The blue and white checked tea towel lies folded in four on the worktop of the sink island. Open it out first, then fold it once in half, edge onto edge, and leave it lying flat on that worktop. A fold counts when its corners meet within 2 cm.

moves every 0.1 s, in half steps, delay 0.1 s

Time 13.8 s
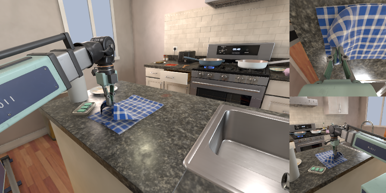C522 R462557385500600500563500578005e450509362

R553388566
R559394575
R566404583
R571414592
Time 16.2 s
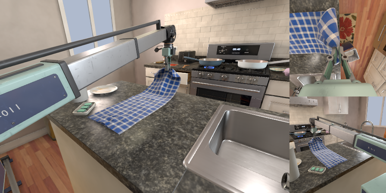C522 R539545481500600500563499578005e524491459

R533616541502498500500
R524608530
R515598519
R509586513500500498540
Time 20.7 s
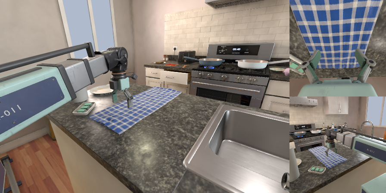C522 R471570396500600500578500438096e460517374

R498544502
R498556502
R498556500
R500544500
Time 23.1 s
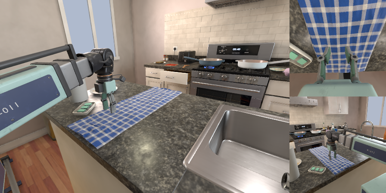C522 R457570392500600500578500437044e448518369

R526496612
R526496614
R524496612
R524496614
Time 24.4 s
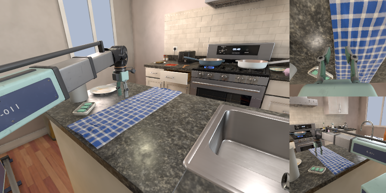C522 R466569430500600500578500437044e458515407

R513550511
R511550509
R506536504
R502518502
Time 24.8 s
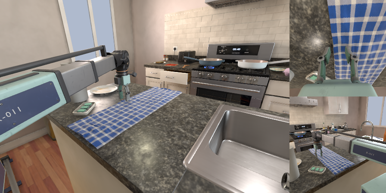C522 R468575431500600500578500437044e459521408

R502506500500500500489
R506500496
R511498493500500500478
R513498489
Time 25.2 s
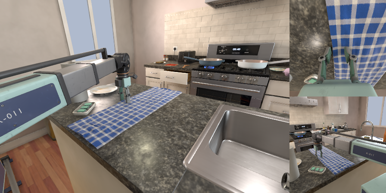C522 R469577431500600500578500437033e460523408

R513500489500500500489
R513500489
R513502491500500500488
R513502491
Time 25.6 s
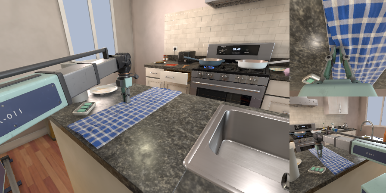C522 R471577430500600500578500437011e462523407

R511502493
hold
R504490496
R502472498
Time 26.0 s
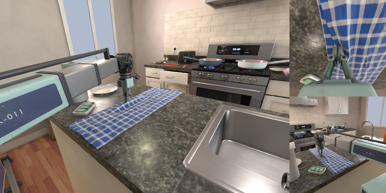C522 R472578428500600500578500437001e463523406

R502454496
R502444496
R502452498
R502470498
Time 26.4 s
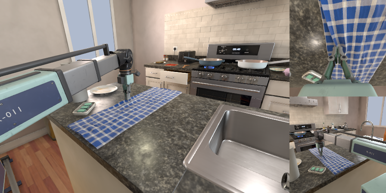C522 R473571428500600500578500437001e463518405

hold
hold
hold
hold
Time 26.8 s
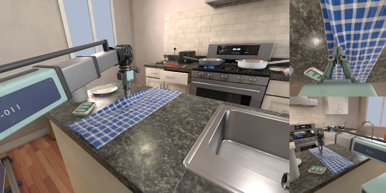C522 R473568428500600500578500437001e464514405

R517462487502500500500
R536424473
R555396458504500504500
R564394451506500506500
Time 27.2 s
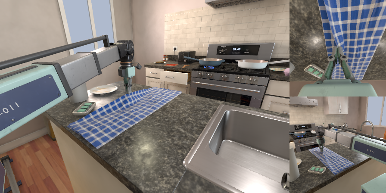C522 R477560425499600501578501437001e466510403

R572404443507500509500
R579414436507500509500
R587426430507500511500
R594438427507500511500
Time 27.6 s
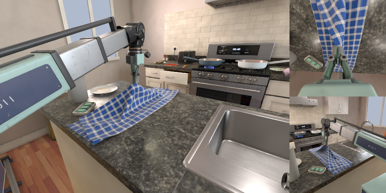C522 R489544415495600505578507437001e478496393

R600452423507500509500
R602466419505500508500
R604480417505500508500
R604492417507500509500
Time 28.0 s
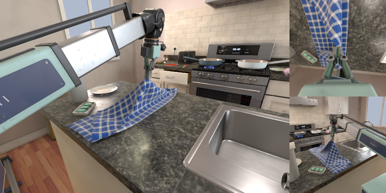C522 R505536402489599509577514438001e494488380

R604506417507500509500
R602520417507500509500
R600536421507500509500
R598550423507500509500
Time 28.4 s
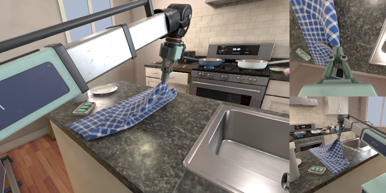C522 R523537388483598514576521439001e512489366

R592566429507500511500
R585576432507500511500
R577592439505500508500
R568600447505500508500
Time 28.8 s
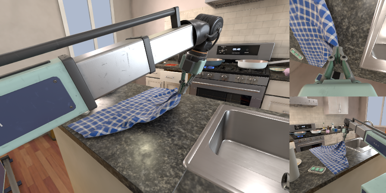C522 R538548375477596518575529440000e529498353

R553608458506500506500
R540608469
R526602480504500502500
R515586487500500500540
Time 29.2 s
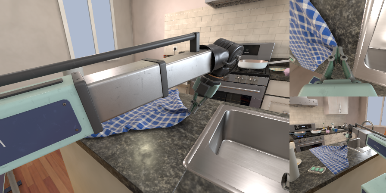C522 R547566369473594521573534441000e540514345

R509552493500500500540
R502518496500500500540
R500500498500500500536
R500496500
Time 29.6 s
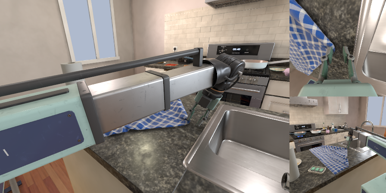C522 R549575367473594522573535441041e542524343

hold
hold
hold
hold
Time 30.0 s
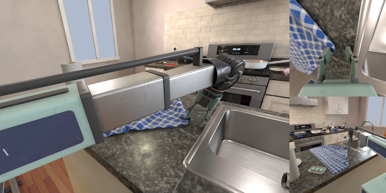C522 R549574367473594521573534441045e542523343

hold
R504464498
R508432499500498500497
R499426514500486496500
R484448533499472492500
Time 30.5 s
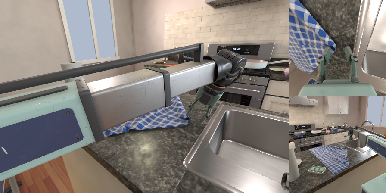C522 R549570367473594521573534442045e543519343

R466474554499460488500
R457488565499456486500
R453494571499454486500
R453498573499454486500
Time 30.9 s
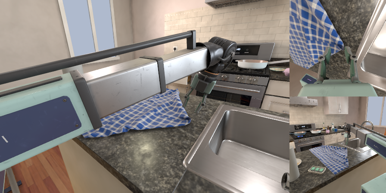C522 R545563374475596516585529457042e538512352

R453498573499454486500
R453498573499454486500
R453498573501456486500
R453498573501456486500
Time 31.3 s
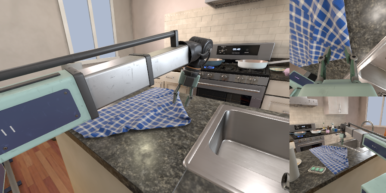C522 R537562387480598509596521481042e529511366

R453496573501454486500
R453496573499454486500
R453496573499454486500
R453498573499454486500
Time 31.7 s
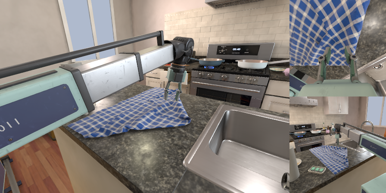C522 R530562398486599505599514504042e519510379

R453498573499454486500
R452496575499454488500
R452496575499456488500
R455496569501458488500
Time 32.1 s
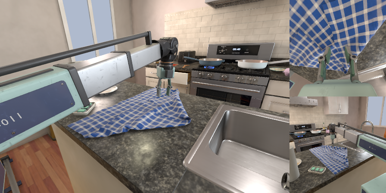C522 R521562412494600501594505534042e509509392

R468498550501470490500
hold
hold
hold
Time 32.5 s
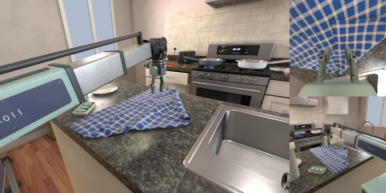C522 R515561421500600500586500552042e501508401

hold
R484526525500494500500
R472552548500490500500
R472576550500490500500
R484580531
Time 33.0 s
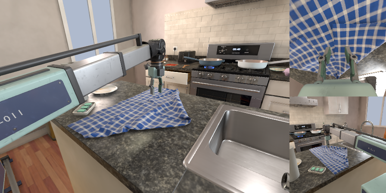C522 R513564424500600500584500554042e499511404

R493568510
R498552502
R500530500
R500514500500500500490
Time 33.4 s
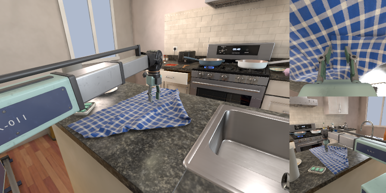C522 R511575428500600500583500556042e497522408

R504502502
R508498507500500500479
R513498509
R513500509500500500490
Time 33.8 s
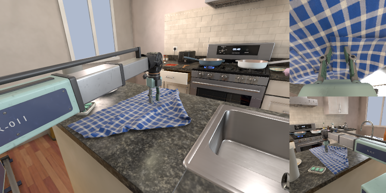C522 R512578429500600500583500556029e498523408

R513500509500500500490
R513500509500500500491
R513500509500500500495
R512502507500500500495
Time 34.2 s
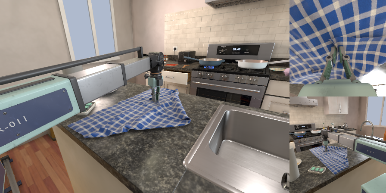C522 R514578430500600500583500556010e500523410

R508502505
R504498502
R504482502
R504462502
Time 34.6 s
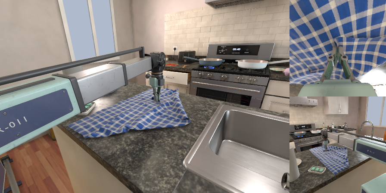C522 R516578431500600500583500556003e502523410

R506448500
R506446500
R504460500
hold
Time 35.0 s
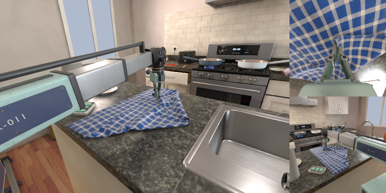C522 R517571431500600500583500556003e502517411

hold
hold
hold
R522464498500508504500
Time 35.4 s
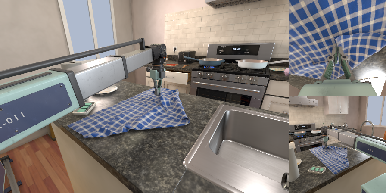C522 R517568431500600500583500556003e503514411

R546430495500516506500
R567408493501528510500
R575410491501538512500
R581422492501544514500
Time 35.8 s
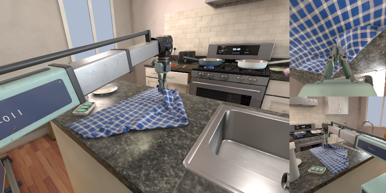C522 R524557430496600500588503547003e510506411

R589432493499546514500
R597444491499546516500
R603456492501544516500
R607470490501546516500
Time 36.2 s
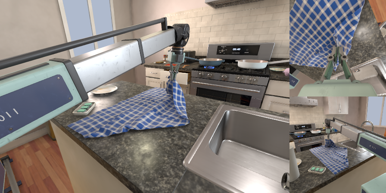C522 R539546429488599503597511522003e527496410

R609480490501546514500
R611494490499546514500
R611506490501544514500
R609520490501544514500
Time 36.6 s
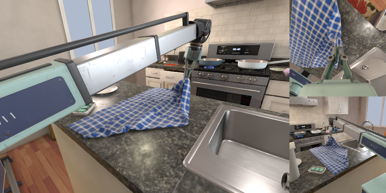C522 R558543427481598507598520496003e548492407

R605530490501546514500
R599542489501546514500
R591554491501546514500
R583566492501546514500
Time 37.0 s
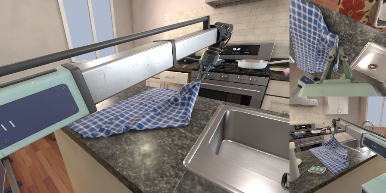C522 R575548425475596514591528471003e568497403

R573576491501544514500
R563590493499542514500
R555602494499538512500
R538602497499526508500
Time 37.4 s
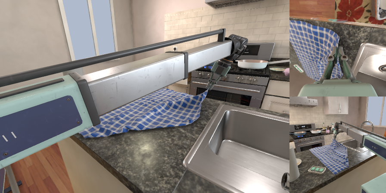C522 R588561424471594521578535449003e582509398

R524588498500514504540
R512554499500504500540
R506518498500500500540
R502500500500500500533
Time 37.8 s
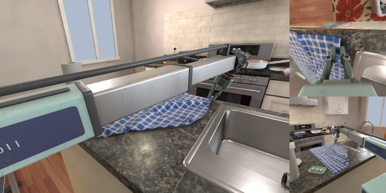C522 R592575424471593523572537442023e588523396

hold
hold
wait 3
R505464492
R503432484500502500497
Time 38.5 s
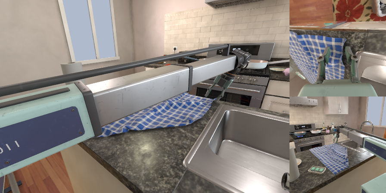C522 R592574424471593523572537442045e588523396

R478426478496514498500
R443448478492528497500
R411478479490540497500
R397492478488544499500
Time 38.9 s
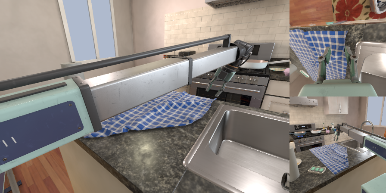C522 R589564421473593523568536437042e584514393

R389498476488546499500
R387500478486546499500
R387500478486546499500
R387500478488546499500
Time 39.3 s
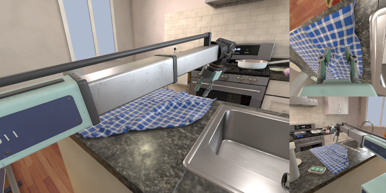C522 R571563417480595523549530418042e563512389

R387500478488546497500
R387500478488546497500
R387500478486546499500
R387500478486546499500
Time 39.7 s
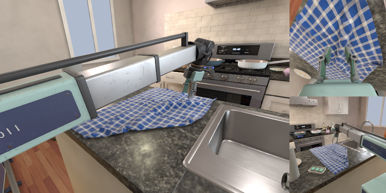C522 R552563414487597520526523406042e540512386

R387500478486546499500
R387500476486546499500
R387502478488546499500
R387502478488546499500
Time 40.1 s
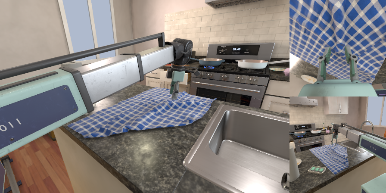C522 R533563410493599515499515401042e519511384

R387502478488546497500
R387500478486546499500
R387500476486546499500
R387500476486548499500
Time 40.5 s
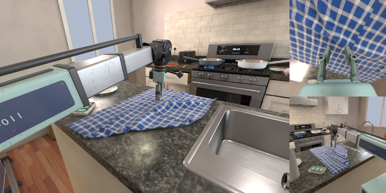C522 R516564407497599510476509403042e499511382

R387500476488548499500
R393500478488544499500
R423500484492530499500
hold
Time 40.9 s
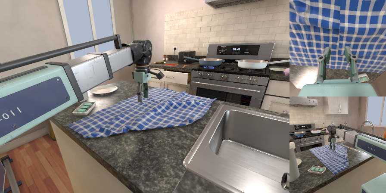C522 R494564402500600502448502415042e481511381

R488500497498506500500
hold
hold
hold
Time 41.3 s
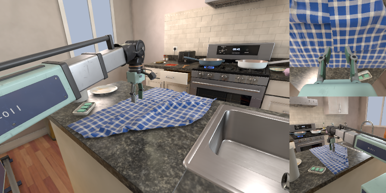C522 R489564401500600500442500419042e476511380

R500524502
R500548504
R500568504
R500568504
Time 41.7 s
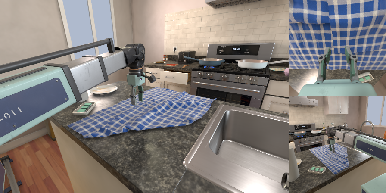C522 R489568402500600500442500419042e476514381

R500556502
R500540500
R500522500
R500510498500500500489
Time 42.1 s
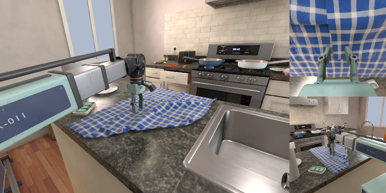C522 R489577402500600500442500419043e476523381

R498502496
R495500492500500500479
R493498489
R491500489500500500490
